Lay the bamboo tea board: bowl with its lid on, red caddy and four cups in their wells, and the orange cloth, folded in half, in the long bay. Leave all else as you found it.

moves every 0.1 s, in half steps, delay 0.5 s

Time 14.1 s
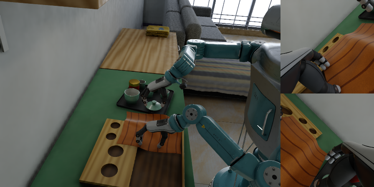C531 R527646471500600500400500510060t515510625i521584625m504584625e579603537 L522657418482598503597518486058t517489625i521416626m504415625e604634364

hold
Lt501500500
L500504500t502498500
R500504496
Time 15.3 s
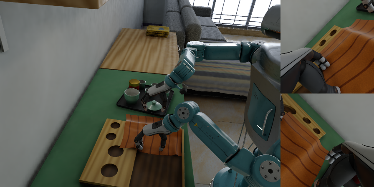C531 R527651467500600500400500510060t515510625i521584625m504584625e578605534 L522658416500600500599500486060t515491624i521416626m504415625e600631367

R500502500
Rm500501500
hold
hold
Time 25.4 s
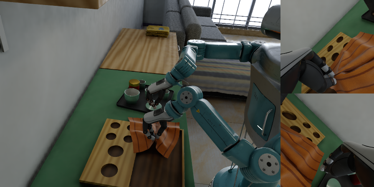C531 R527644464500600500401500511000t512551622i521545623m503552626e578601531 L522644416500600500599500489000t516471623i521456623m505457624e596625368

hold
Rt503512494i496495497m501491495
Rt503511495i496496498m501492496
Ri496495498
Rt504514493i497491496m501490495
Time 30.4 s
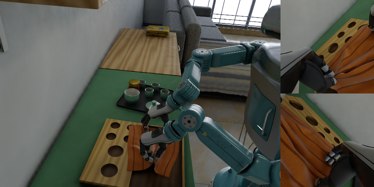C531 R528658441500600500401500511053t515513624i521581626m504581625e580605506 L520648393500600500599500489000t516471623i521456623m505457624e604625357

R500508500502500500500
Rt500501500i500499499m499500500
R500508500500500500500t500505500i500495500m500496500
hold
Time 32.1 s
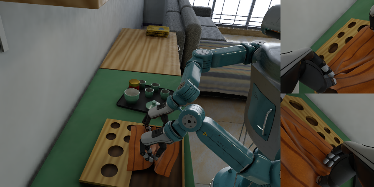C531 R528658440500600500401500512035t515519624i521569625m504570625e580605506 L520648393500600500599500489000t516471623i521456623m505457624e604625357

R500508502t500506500i500494500m500495500
Rt500506500i500494500m500495500
Rt500506500i500494500m500495500
Rt500507500i500493500m500495500
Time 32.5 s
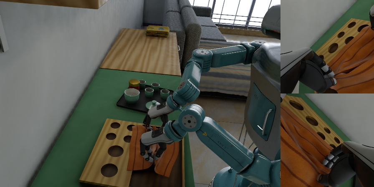C531 R528658440500600500401500512026t515523625i521564626m504566625e580605506 L520648393500600500599500489000t516471623i521456623m505457624e604625357

Rt500507499i500493499m500495500
R500508500t500507499i500493498m500495500
Rt500507499m500495500
Rt501502500m500495500
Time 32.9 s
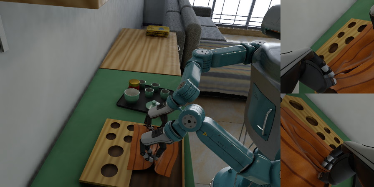C531 R528658440500600500401500512015t515529625i521557626m504559625e580605506 L520648393500600500599500489000t516471623i521456623m505457624e604625357

Rm500495500
Rt501511497i499495498m500497498
Rt503524491i498487494m501494496
Rt504535485i497480490m501491494
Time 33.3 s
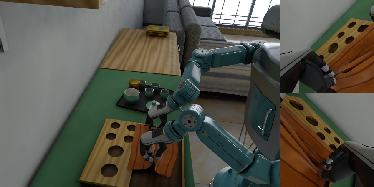C531 R528658440500600500401500512003t514534625i521550625m504553625e580605506 L520648393500600500599500489000t516471623i521456623m505457624e604625357

Rt505535484i496479490m501490494
R500504502i495481490
R500488502i496480489m500489494 L498494500
R500470502t506535484i496479489 L498488500
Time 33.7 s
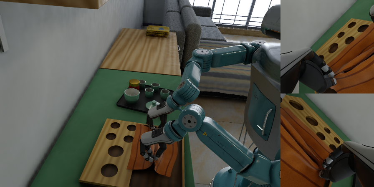C531 R527658440500600500401500512001t514534625i522549625m504549626e580605506 L520648393500600500599500489000t516471623i521456623m505457624e604625357

R500450500m500488494 L500480500
R500442500m503489494 L502478500
R500444500m502488494 L500478500
R500454500 L500482500
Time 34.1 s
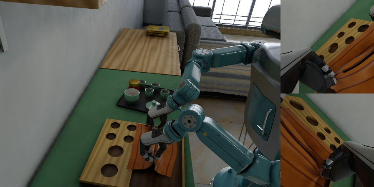C531 R528658440501600500401501512000t513536625i522548625m505550625e580605506 L520648393500600500599500489000t516471623i521456623m505457624e604625357

R500474500500500502500
R500492500
hold
hold
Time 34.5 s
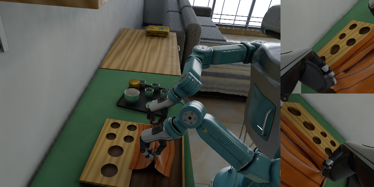C531 R528649440500600500401500512000t513537625i522547625m508551626e580600506 L520644393500600500599500489000t516471623i521456623m505457624e603623358

hold
R510474497500502500500 L510474497500502500500
R522448493500504500500 L522450493500506500500
R537434488500506500500 L537434490500506500500
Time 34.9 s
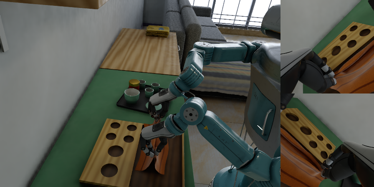C531 R528643440500600500401500512000t511537624i522546624m504551626e580596506 L520642393500600500599500489000t516471623i521456623m505457624e602622358

R547436485e509450489 L547436485500504498500e514470471
R561450480e509444489 L561450482
R573466478500502498500e511452489 L576470477
R582484477e511466489 L584488475
R584496475500500500500e513466483 L586498475
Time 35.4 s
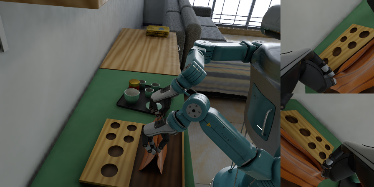C531 R530637440499600500401499513000t511537624i522546624m504551626e580593506 L522637393500600500599500487000t516471623i521456623m505457624e603620356

R582508475502498500500e513476479 L584508475
R574520476 L578520477
R545546485 L549546483
R508568495e492542494 L510568493500498498500
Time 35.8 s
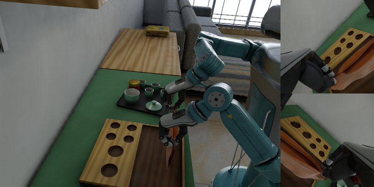C531 R543626436500600500401500515000t511537624i522546624m504551626e582583504 L535626389500600500599500485000t516471623i521456623m505457624e609616348

R468568502e488550503 L470570502
R441556506e489544509 L441558508
R425542511e489548513 L427544512
R419536513e491546511 L421534511
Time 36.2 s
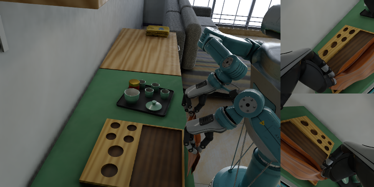C531 R560627430499600501401499515000t511537624i522546624m504551626e584578500 L553627383500600500599500485000t516471623i521456623m505457624e624615338

R419536513e496536506 L419536511
R419536511e500540500 L419536511
R423538511e502542494 L421538511
R425542511 L423542511
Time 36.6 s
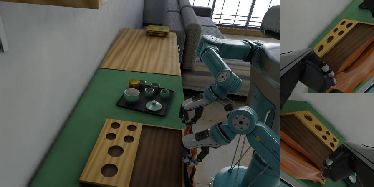C531 R556641430500600501401500515000t511537624i522546624m504551626e582587499 L549641383501600500599499486000t516471623i521456623m505457624e626620339

R435536508 L435536508i497518490
R451526507t508534484 L452526505t502471489i497517490
R474512504t507525489i498489494m501493496 L474514502t501476493i498510495m500501498
Rt505508497i499504500m500504499 Lt500488498i500494501m499489501
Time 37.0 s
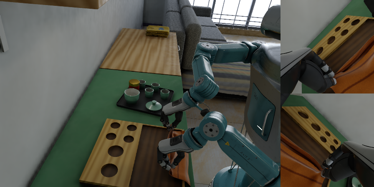C531 R538649433500600501401500515000t511537624i522546624m504551626e581597500 L532649386501600500599499486000t516471623i521456623m505457624e614626348

Rt505496500i500514501m500511500 L500500500t499497500i500485502m499483501
Rt506493501i502514501m500511500 Lt499500501i499483501m500484501
Rt505491501i502514500m500510500 Lt499503501i499484500m500487501
Rt501495500i501507500m500504500 Li500493500m500495501
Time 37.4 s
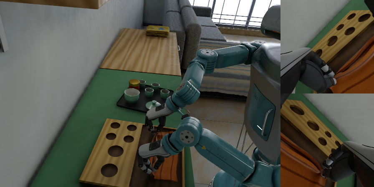C531 R525657435500600501401500515000t511537624i522546624m504551626e583602497 L518656388501600500599499486000t516471623i521456624m505457624e606628357

Rt500499500i500502500m500501500 Li500499500m500499500
R496500500i499499500m500498500 L496500502
R476496503 L476496505m500501500
R458488503i500499500m500499500 L457486507
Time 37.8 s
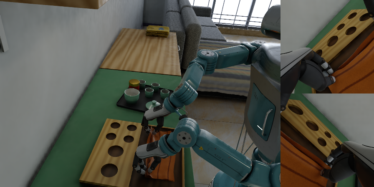C531 R524657435500600501401500515008t514535624i521557625m504559625e583602496 L517657388501600500599499486009t516466624i521443625m504442625e605628358

R464464506 L464462506
R482438503500498500500t500498500i500501500m500502500 L482438503t500502500i500498500m500498500
R502424500 L502424498
R516422497t500497500i500502500m500503500 L516424497t500503500i500497500m500497500
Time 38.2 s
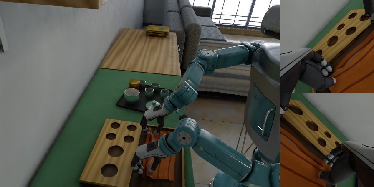C531 R523657435500600501401499515017t515531624i521564625m504563625e583602496 L517657388500600500599500486017t515469624i521437625m504437625e605628358

R524422495t500493500i500507500m500507500 L524424495t500507500i500493500m500493500
R526426496t500498500i500503500m500503500 L526424496t500503500i500497500m500498500
R524436497t500494500i500507500m500506500 L524436497t500507500i500493500m500494500
R518450497t500494500i500506500m500506500 L518450497t500506500i500494500m500494500
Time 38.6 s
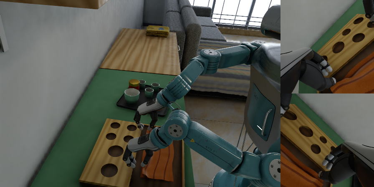C531 R516649436500600501401500514017t515531625i521563625m504563625e584599492 L510649389501600500599499486017t515469624i521437625m504437625e598623363

R510474499 L510472499
hold
hold
hold
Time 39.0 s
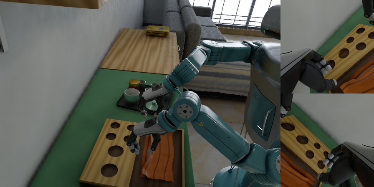C531 R521633435499600501401499514027t515526625i521568625m504568625e584589495 L514632388500600500599500486028t515474624i521432625m504431625e598617360

hold
R500500500 B506494496
B515483489
B525471482
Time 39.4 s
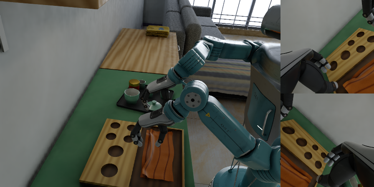C531 R524626435500600501401500514038t515520625i521574625m504574625e584586495 L517626388500600500599500486039t515480624i521426625m504426625e598614359

B532463478
B535460476
B535461476
B531465478
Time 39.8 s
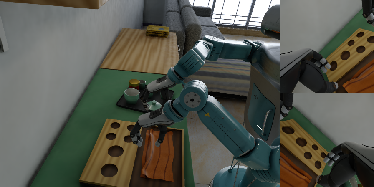C531 R523626436500600501401499514039t515520625i521574625m504574625e583586497 L516626389500600500599500486039t515480624i521426625m504426625e596614361

B523473483
B513485490
hold
hold
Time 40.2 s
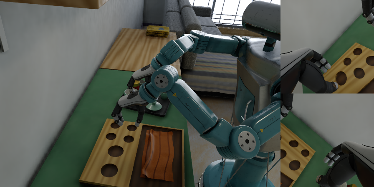C531 R508626462500600501402500521039t515520625i521574625m504574625e572586518 L498626415500600500598500479040t515480624i521426625m504426625e576614381

hold
hold
hold
hold
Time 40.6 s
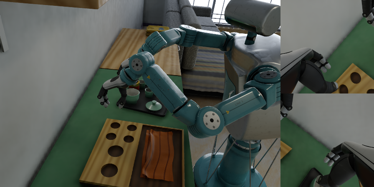C531 R496626484500600500403500526039t515520625i521574625m504574625e564586536 L484626438501600499597499474040t515480624i521426625m504426625e561614400

R511500523 L503478510
R521500551 L507458524t500503500i500498500m500498500
R527500576 L513458555t500504500i500497500m500497500
R535500586500498500500 L519470577t500502500i500498500m500498500
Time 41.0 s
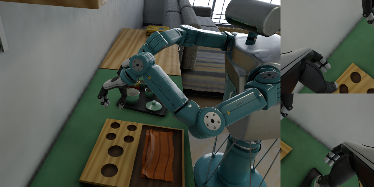C531 R497626483500600501403500526039t515520625i521574625m504574625e564586535 L485626437500600500597500474040t515480624i521426625m504426625e561614399

R537500590500496498500 L523484590t500507500i500494500m500494500
R538500595500494498500 L524492596500502500500t500502500i500498500m500498500
R538500595500494498500 L526498596t500507500i500493500m500493500
R538500595500494498500 L526500596t500502500i500499500m500499500
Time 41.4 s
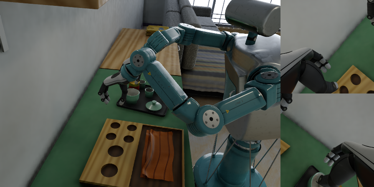C531 R499626488500600501403499526039t515520625i521574625m504574625e563585544 L485621439500600500597500474040t515481624i521425625m504425626e560612401

R538500595500494498500 L524500596500502500500t500507500i500493500m500493500
R538500595500492498500 L524500596t501510500i500490500m500490500
R538500595500492498500 L524506594t501515500i500485500m500484500
R538500595500492498500 L524518592500502500500t500512500i500488500e493500554
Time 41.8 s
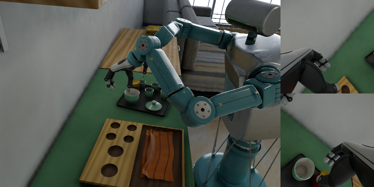C531 R507626507499600501403499523039t515520625i521574625m504574625e563585568 L490617458500600500597500474051t515486624i521420625m504420626e555610410

R536500592500492498500 L521540579t500508500
R536500592500494498500 L516562563e503522524
R538500593500494498500 L510580539502502500500e506530500
R538500593500494498500 L505586518e509538489
